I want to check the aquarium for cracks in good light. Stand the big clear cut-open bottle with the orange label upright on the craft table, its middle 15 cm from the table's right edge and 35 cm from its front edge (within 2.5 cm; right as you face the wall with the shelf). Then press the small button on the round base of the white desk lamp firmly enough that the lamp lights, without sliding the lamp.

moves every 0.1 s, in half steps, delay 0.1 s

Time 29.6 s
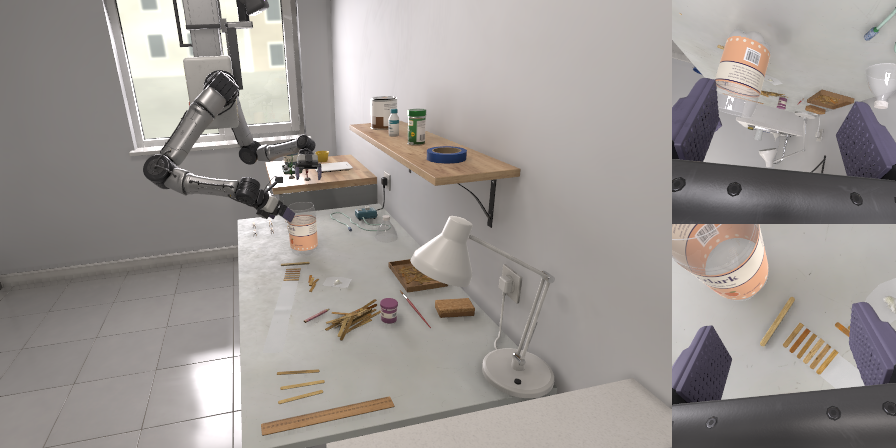C522 R445643629556570544570488430094e340596628 L461642751507577436597511523094e383621812

hold
B500495500
B500483500
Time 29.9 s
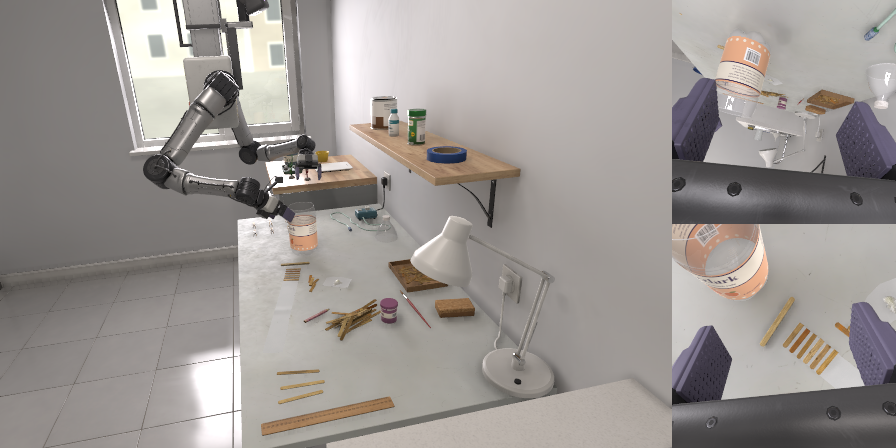C522 R445643629556570544570488430094e340596628 L461642751507577436597511523094e383621812

B500467500
B500454500
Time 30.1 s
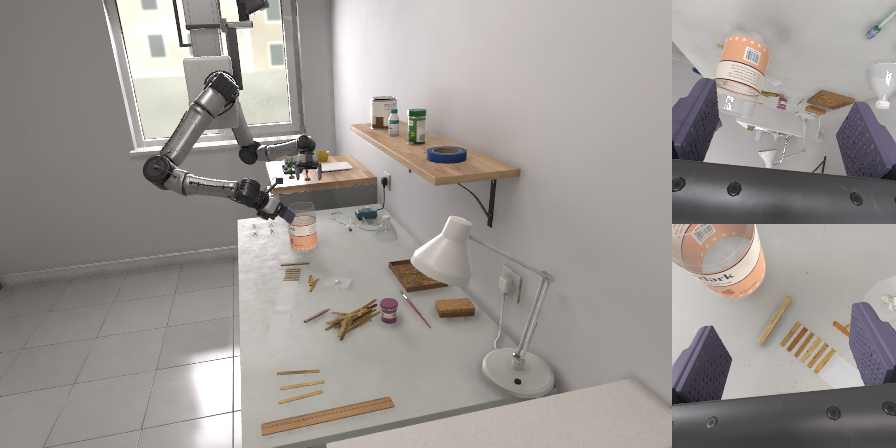C522 R446644624556570544570488430094e342596621 L462642746507577436597511523094e385621805

B500447500
B500447500
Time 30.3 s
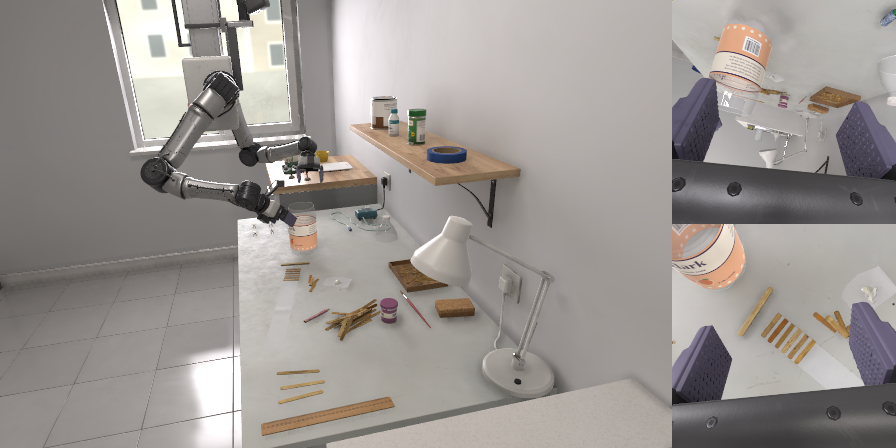C522 R448643614556570544570487430094e343596616 L464642737507577436597511523094e386621800

B500452500
B500464500
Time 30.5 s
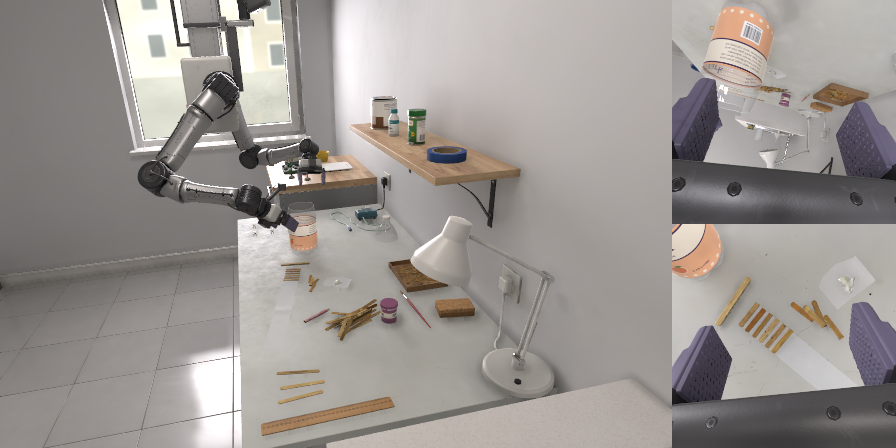C522 R451643601556570544570487430094e347596599 L467642723507577436597511523094e390621783

B500480500
hold
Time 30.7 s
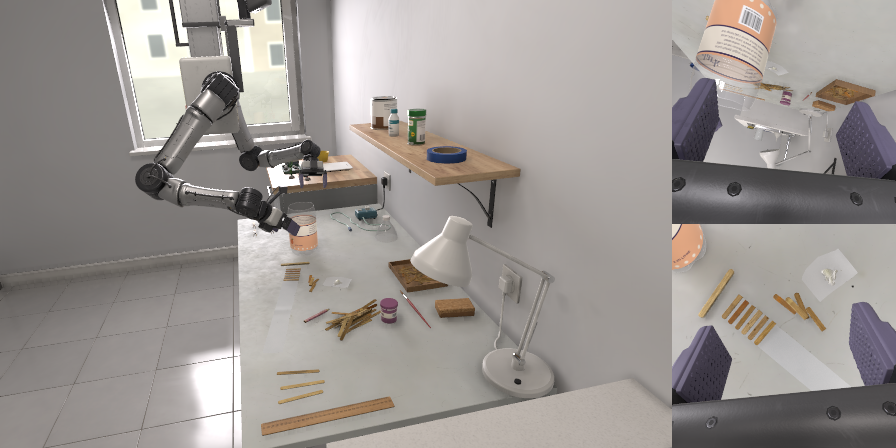C522 R452643595556570544570487430094e348596594 L469642717507577436597511523094e391621778

hold
hold
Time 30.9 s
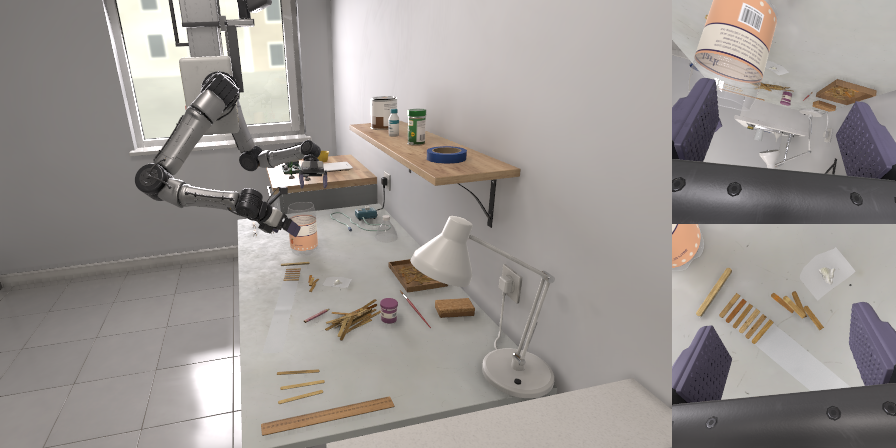C522 R452643596556570544570488430094e348596594 L468642718507577436597511523094e391621778

hold
hold
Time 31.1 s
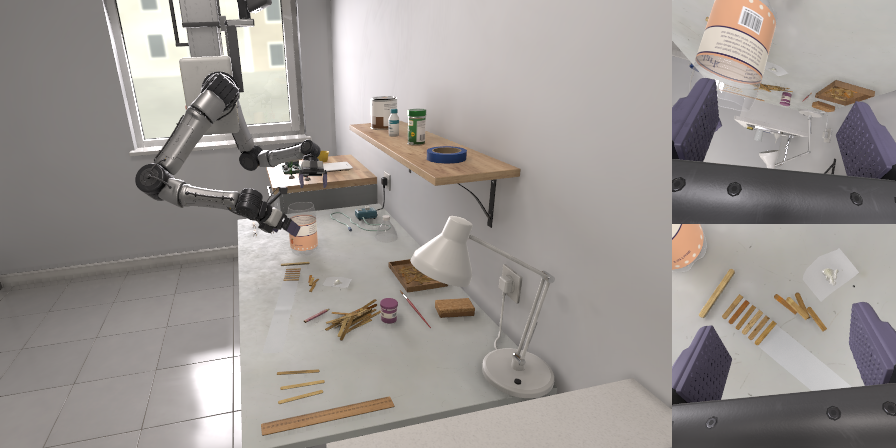C522 R452643596556570544570488430094e348596595 L468642718507577436597511523094e391621779

hold
hold
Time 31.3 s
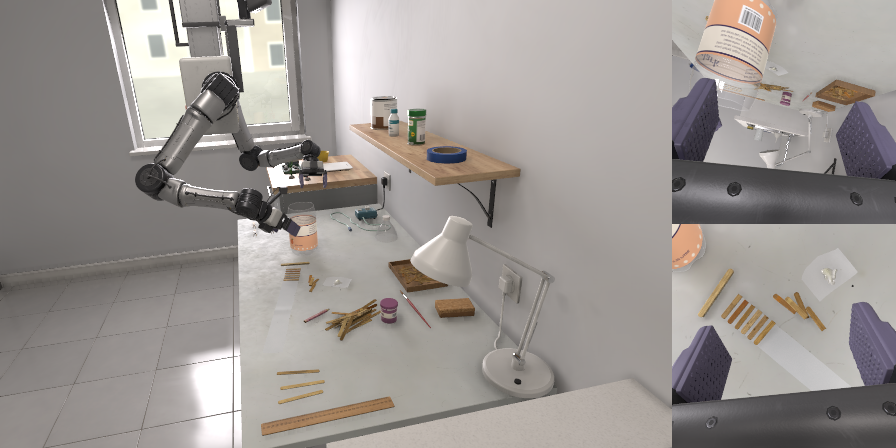C522 R452643596556570544570488430094e348596595 L468642718507577436597511523094e391621779

L498498493501506496460
L495498483505512491460
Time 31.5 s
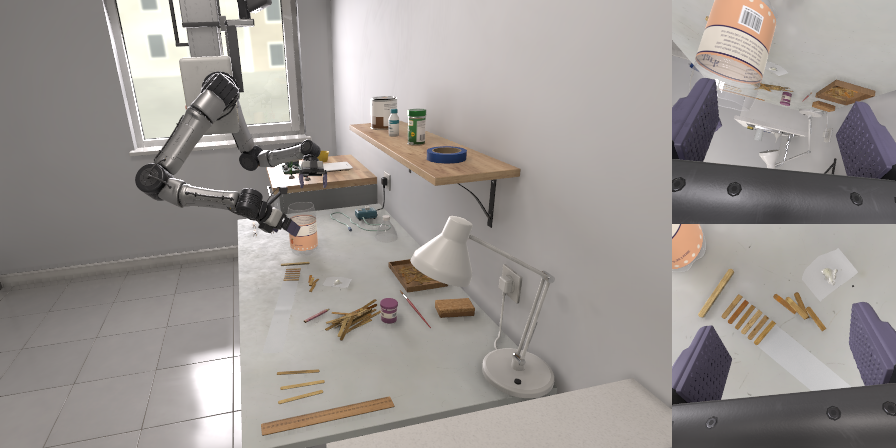C522 R452643596556570544570488430094e348596595 L468642718507577436597510522094e391621779

L492496476509520486460
L488494468510526484460
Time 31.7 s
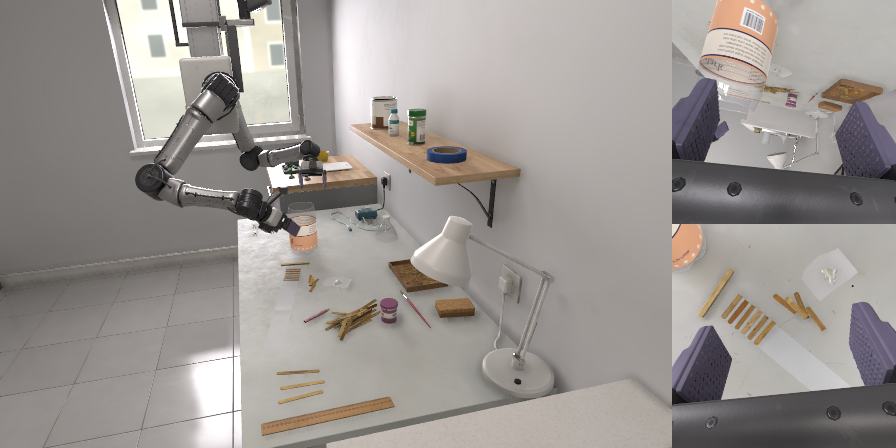C522 R452643596556570544570488430094e348596595 L468642716506578438598506518088e391621778

L488492464511530481462
L488492462513532481500
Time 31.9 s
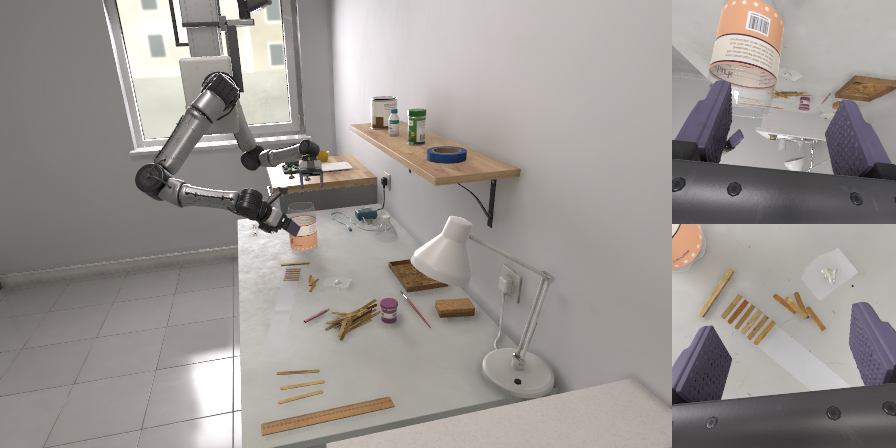C522 R452643596556570544570488430094e348596595 L466641711505581441600497504066e394620778

L488492464513532481500
L488494464511530481500
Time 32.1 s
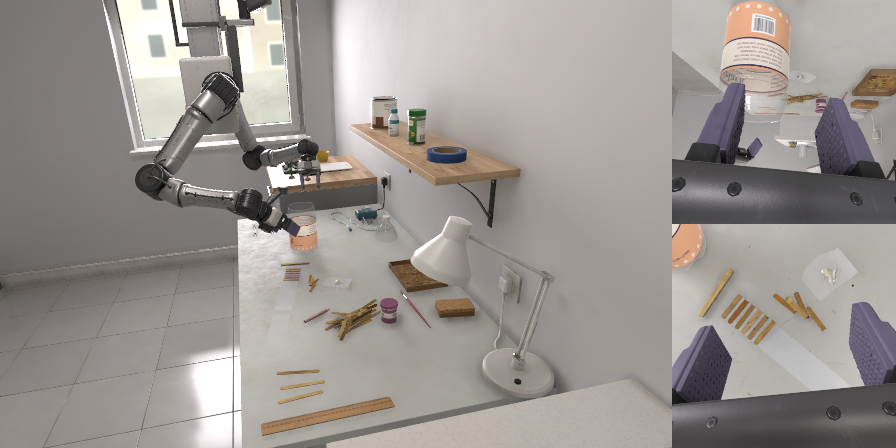C522 R452643596556570544570488430094e348596595 L465640707504583445599490492048e397620777

L488494464511530481500
L488494462512530479500
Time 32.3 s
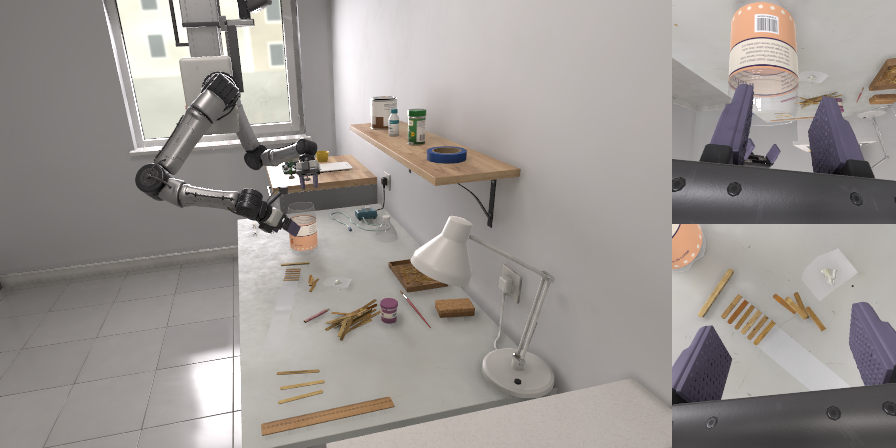C522 R452643596556570544570488430094e348596595 L463640703504585448597484480046e399619776

L490492462512530479500
L488494462513532481500
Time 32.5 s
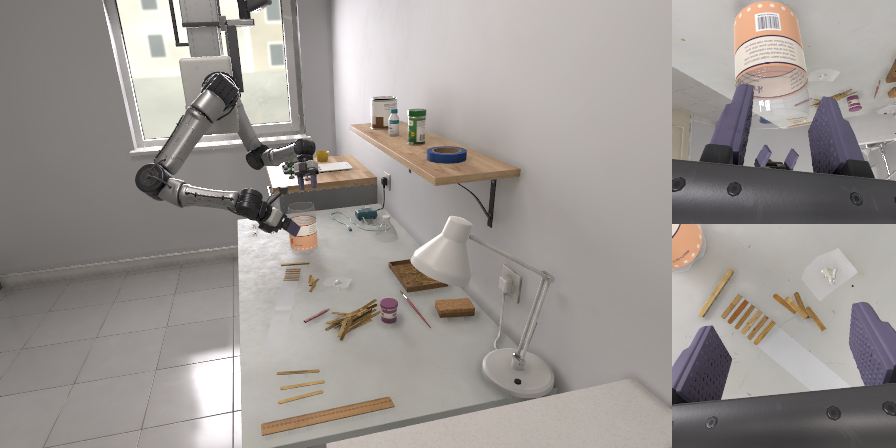C522 R452643596556570544570488430094e348596595 L462639699506587452592477469046e401619775

L488496462513532481500
L490496462511530481500
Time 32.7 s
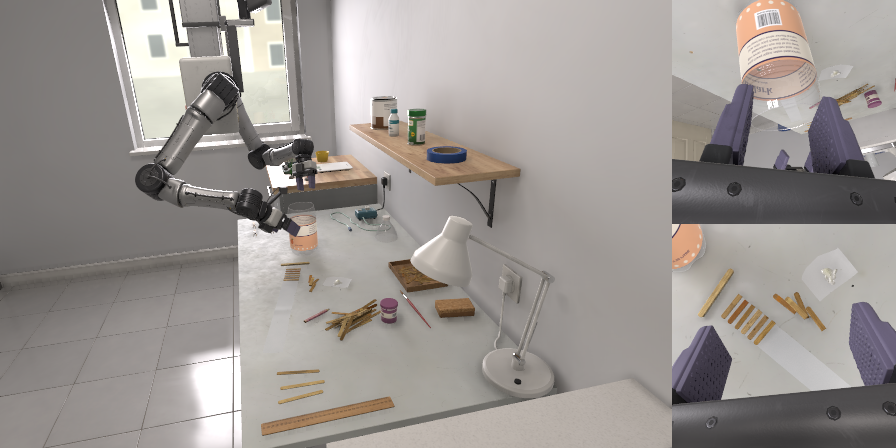C522 R452643596556570544570488430094e348596595 L461638695506589456586473456046e404618773

L489496464511530481500
L489498464513530481500
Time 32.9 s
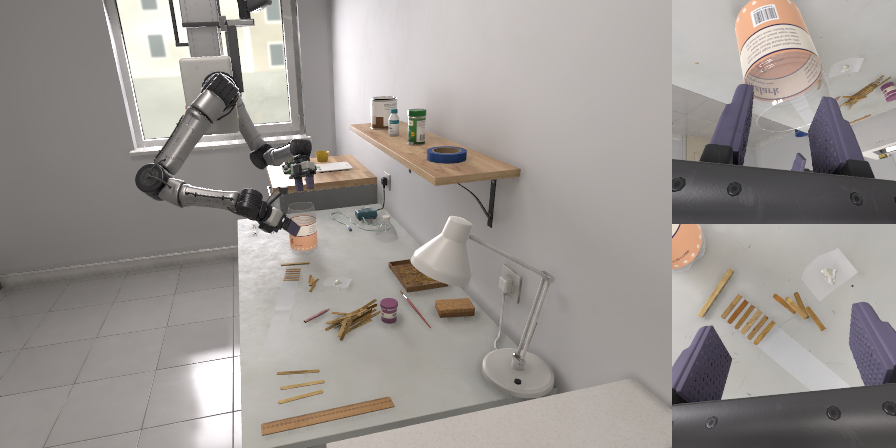C522 R452643596556570544570488430094e348596595 L460638692507590458580469449046e406618773

L490498462513530481500
L488498462511532481500
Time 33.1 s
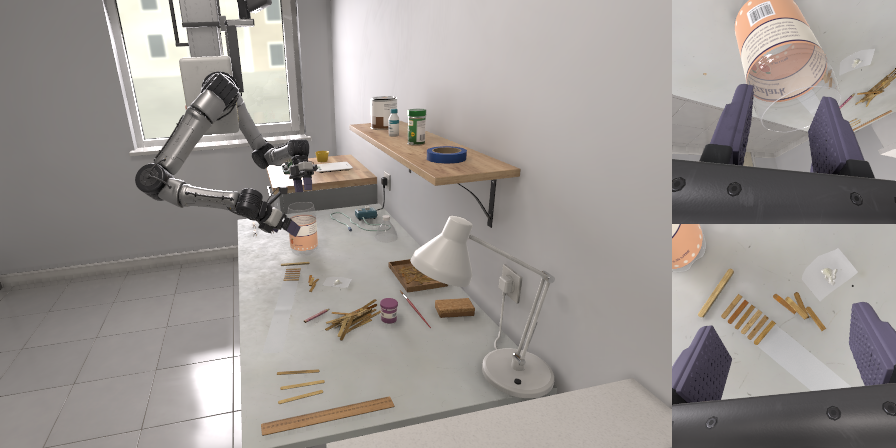C522 R452643596556570544570488430094e348596595 L459638687510592462569466436046e410616770

L488500462511532481500e531488486
L490502462511530481500
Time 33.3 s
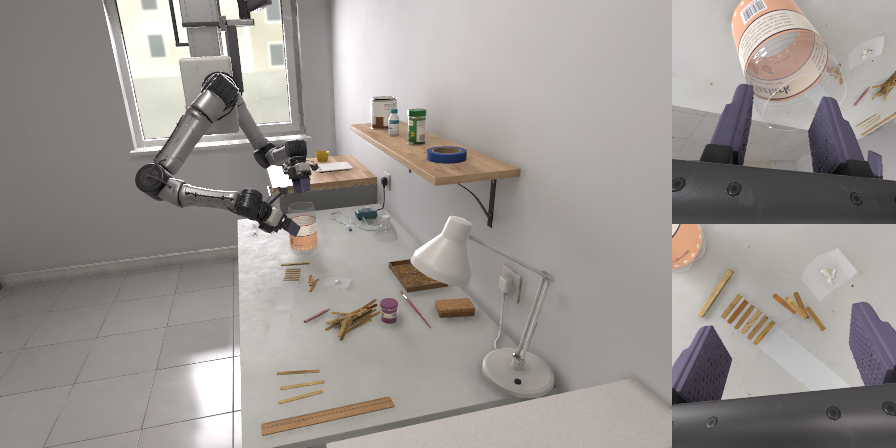C522 R452643596556570544570488430094e348596595 L457638683512593465558465427046e413615768

L492502463512530479500
L488502462513532481500
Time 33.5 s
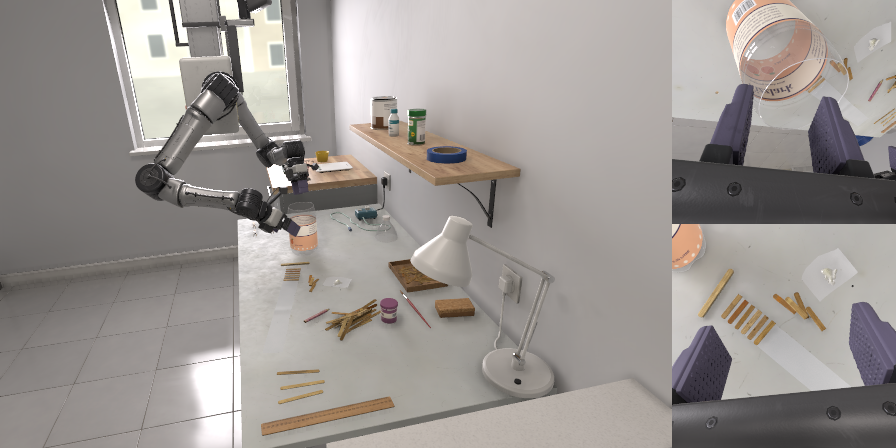C522 R452643596556570544570488430094e348596595 L457638679516593468547464419046e416614766

L488502462513532481500
L490504462511530481500
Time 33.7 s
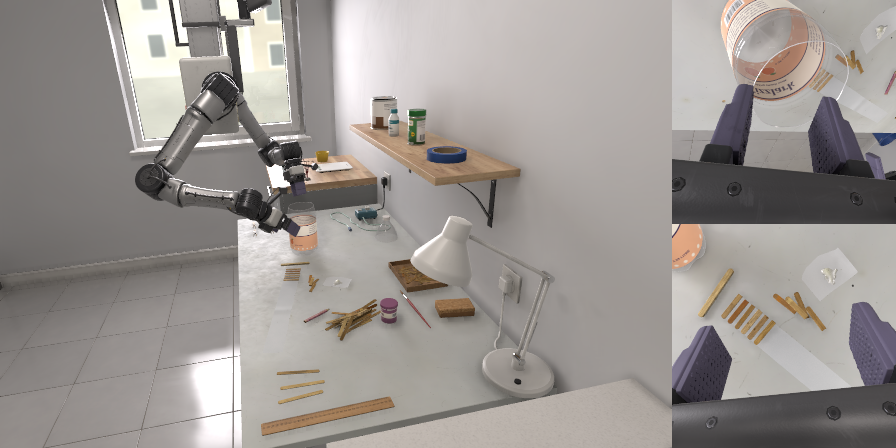C522 R452643596556570544570488430094e348596595 L455638675519594470534466412046e419613763

L490506462511530481500
L490506462511530481500
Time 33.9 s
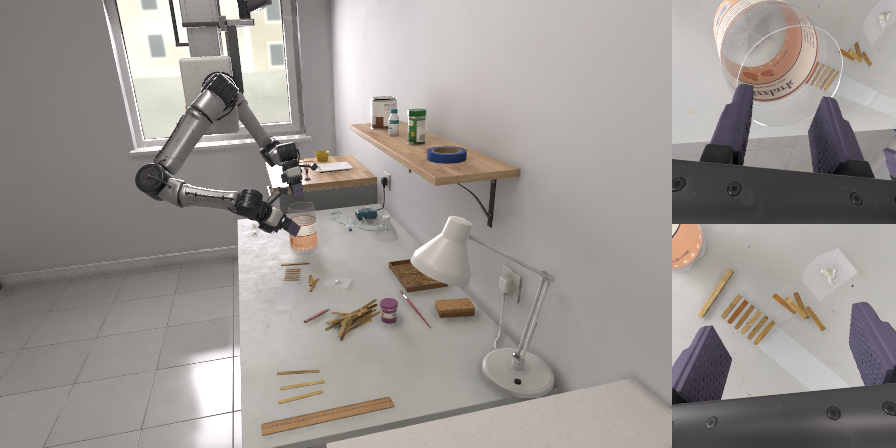C522 R452643596556570544570488430094e348596595 L454639671522593472521467408046e421612760

L491504461512530479500
L490506462511530481500
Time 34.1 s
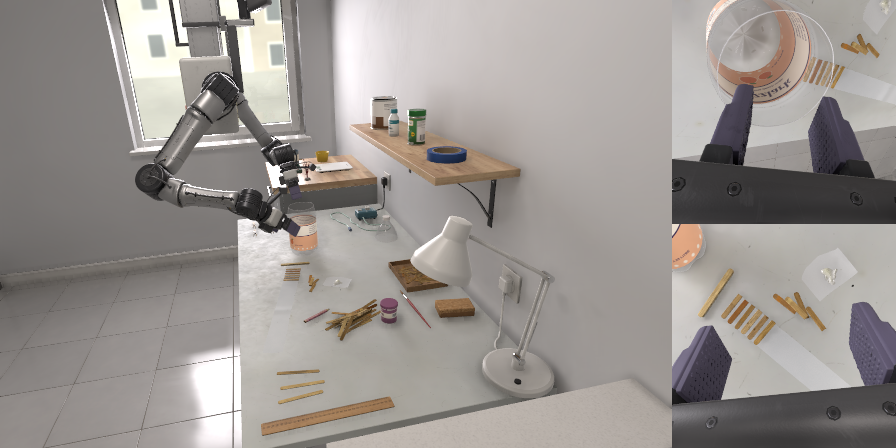C522 R452643596556570544570488430094e348596595 L454640668525593473512470405046e422611759

L490506462512530483500e525482473
L491506467511528483500e525482473
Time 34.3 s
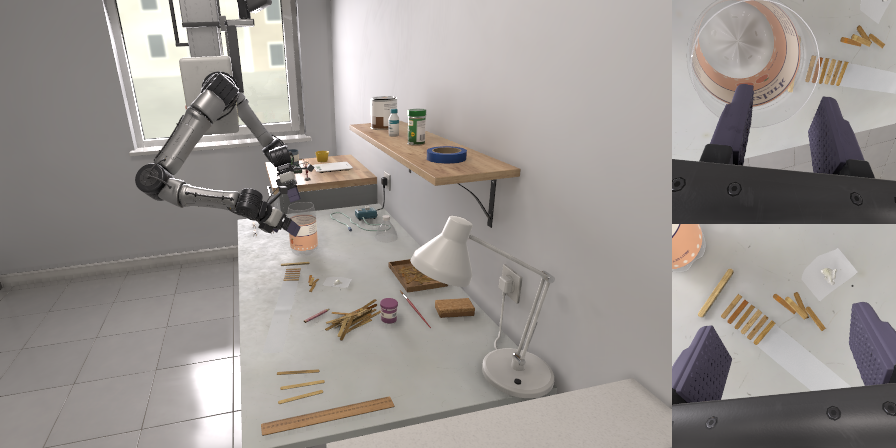C522 R452643596556570544570488430094e348596595 L452640662530592475495475403046e426609754

L494504475507520486500
L495502483505514491500
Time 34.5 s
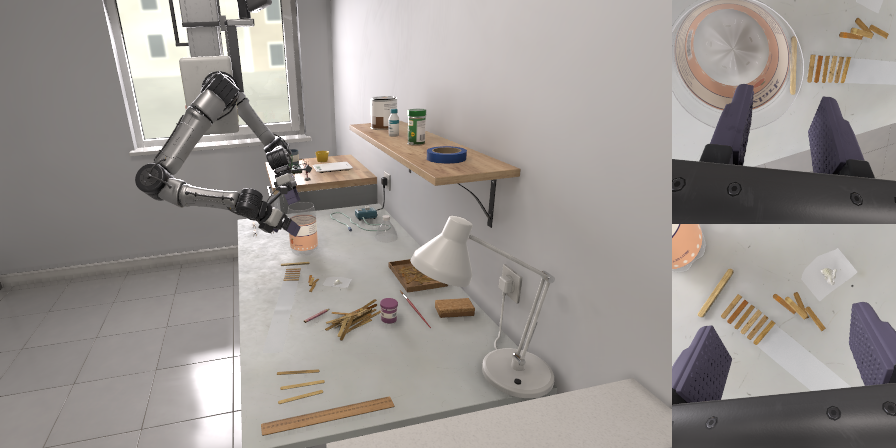C522 R452643596556570544570488430094e348596595 L452641659533591475486479403046e427608752

L497500490
hold
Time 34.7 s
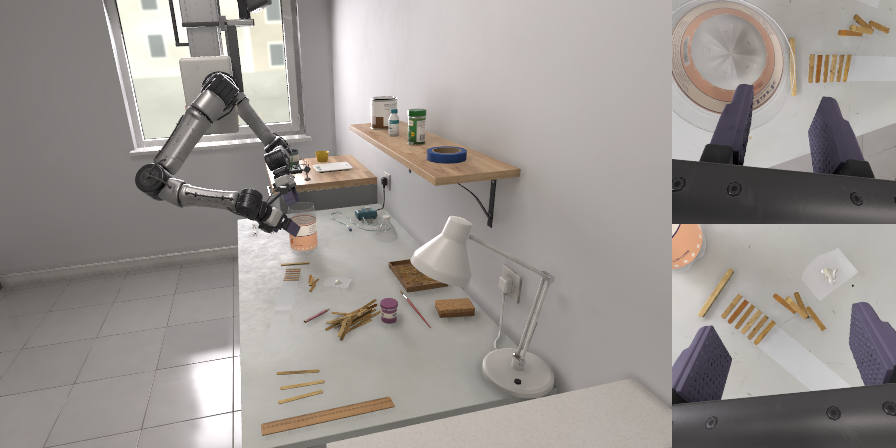C522 R452643596556570544570488430094e348596595 L451641658534591475483480404046e428607751

L500500500500500500500
hold
hold
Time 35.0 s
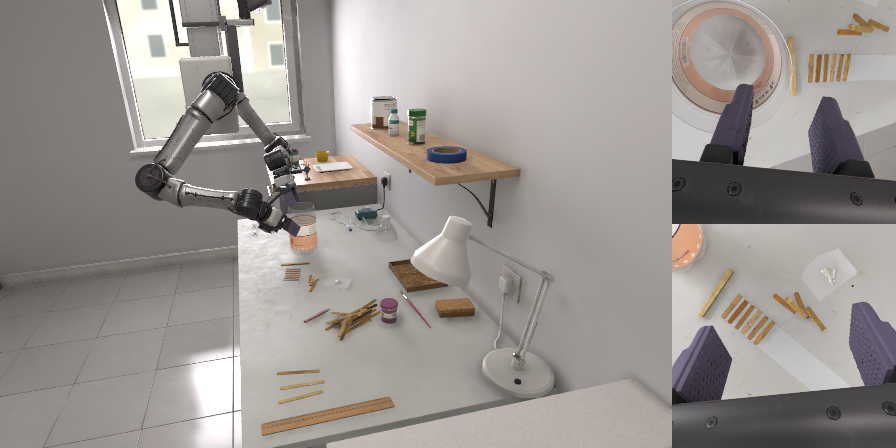C522 R452643596556570544570488430094e348596595 L451641658534591475483480404046e428607751

hold
L506516496
L512532491
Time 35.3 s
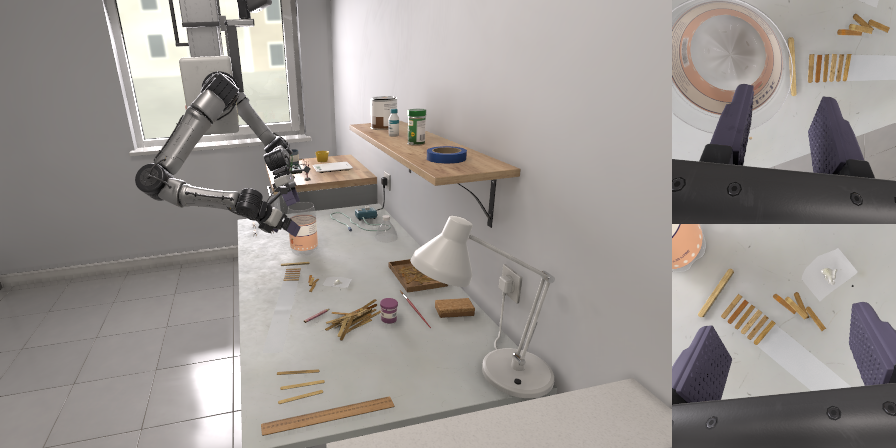C522 R452643596556570544570488430094e348596595 L452642658534591475483480404046e428607750

L515542486
L516546485
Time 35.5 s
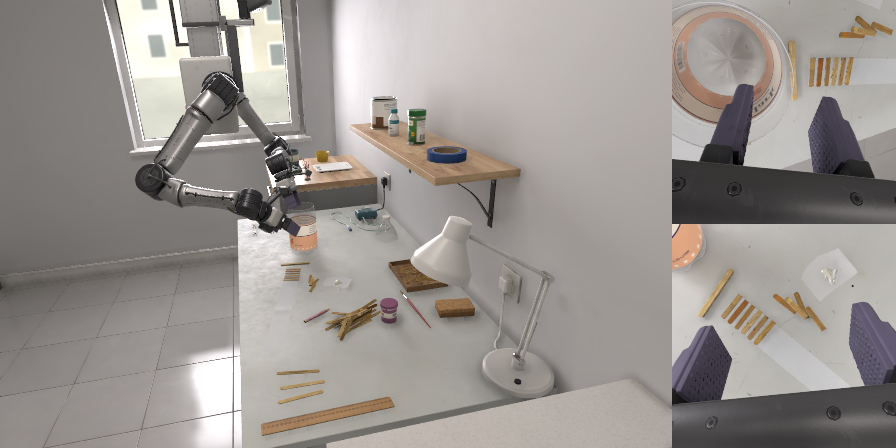C522 R452643596556570544570488430094e348596595 L454647656534591475483480404046e427608749

L515542488
L512532491
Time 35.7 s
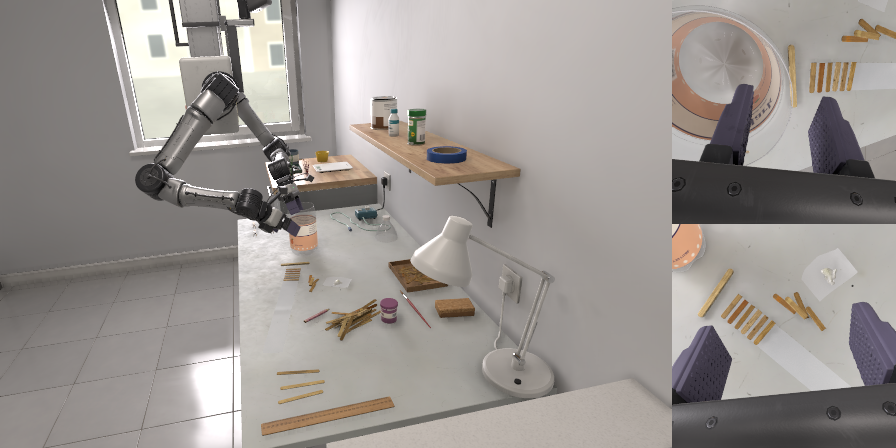C522 R452643596556570544570488430094e348596595 L455652655534591475483480403046e426608747

L506516494
hold
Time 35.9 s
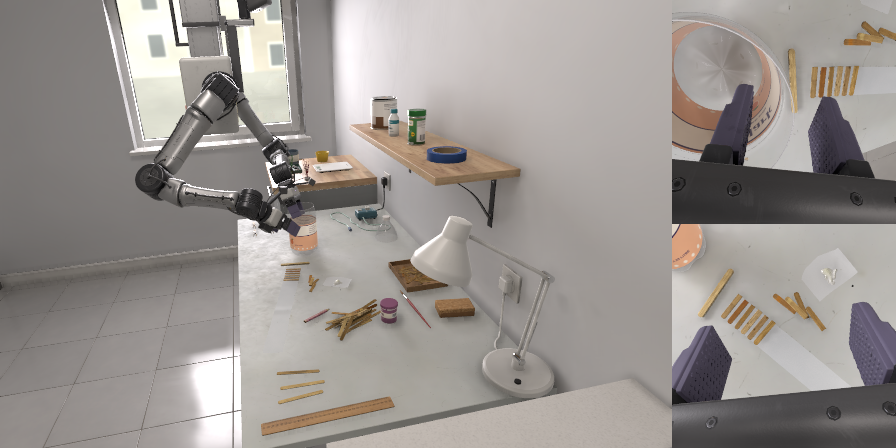C522 R452643596556570544570488430094e348596595 L456654654534591475483480403046e426608746

L500500500
hold
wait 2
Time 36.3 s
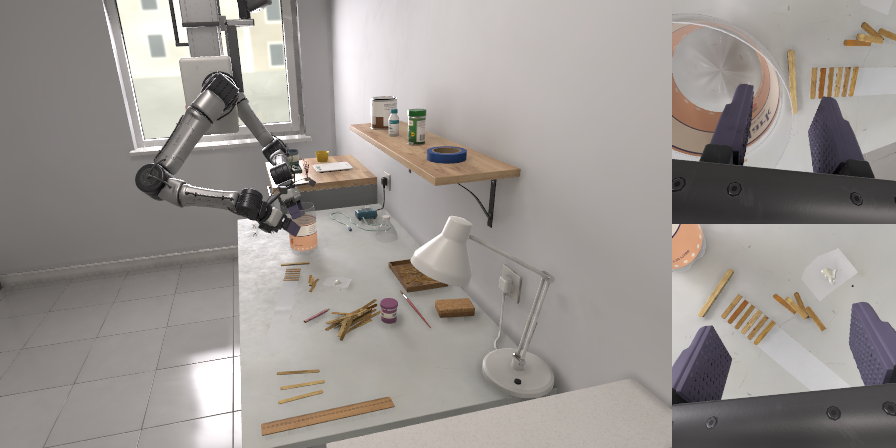C522 R452643596556570544570488430094e348596595 L456654654534591475483480404046e426608746

L500500500500500500462
hold
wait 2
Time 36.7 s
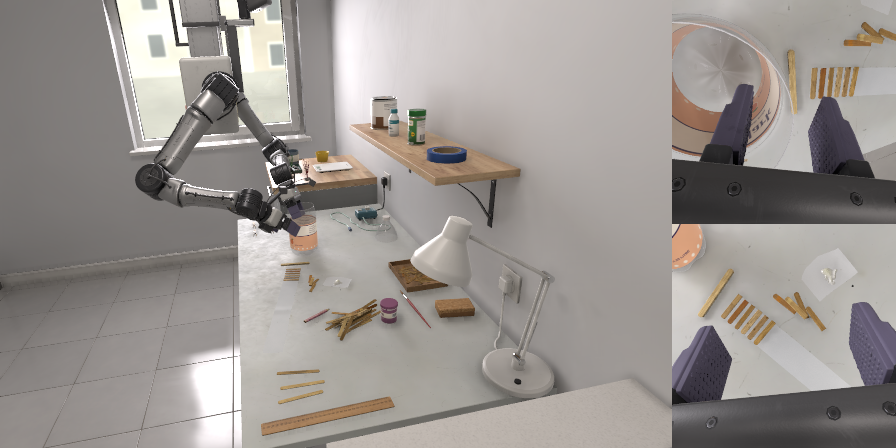C522 R452643596556570544570488430094e348596595 L456654654534591475483480404039e426608746

hold
hold
